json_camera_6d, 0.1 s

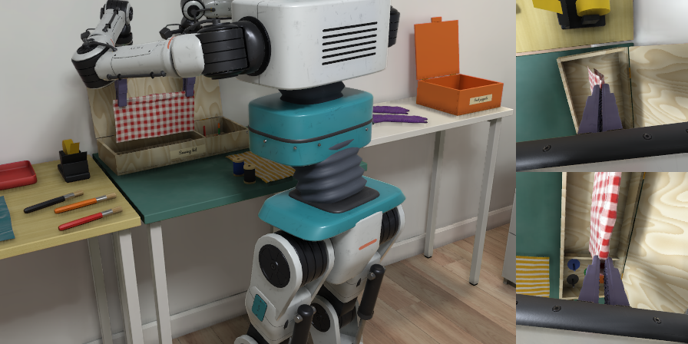R -212 -246 1689, -12 82 56, -50 -54 68, 8. L -390 -203 1591, -11 82 57, -50 -53 68, 3. Base. Camera 580, -2 -93 -36
{"right": {"position": [-0.212, -0.246, 1.689], "rotation": [-0.861, 0.201, -0.468, -0.496, -0.540, 0.680], "gripper": 0.008}, "left": {"position": [-0.390, -0.203, 1.591], "rotation": [-0.857, 0.214, -0.468, -0.504, -0.535, 0.678], "gripper": 0.003}, "base": [0.000, 0.000, 0.000]}

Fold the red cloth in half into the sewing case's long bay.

{"right": {"position": [-0.234, -0.241, 1.734], "rotation": [-0.856, 0.206, -0.474, -0.493, -0.601, 0.629], "gripper": 0.008}, "left": {"position": [-0.414, -0.198, 1.633], "rotation": [-0.858, 0.208, -0.470, -0.490, -0.605, 0.627], "gripper": 0.005}, "base": [0.000, 0.000, 0.000]}
